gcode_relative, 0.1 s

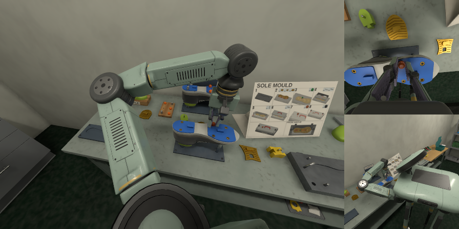R 509 -253 990, 0 0 -100, -49 -87 0, 17. Base. Head -12 45. Camera 236 -17 1350, 69 -15 -71, -21 -98 0

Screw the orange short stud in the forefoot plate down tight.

G91 G1 X0.0 Y0.0 Z0.0 A0.0 B0.0 C-8.3 S27.2
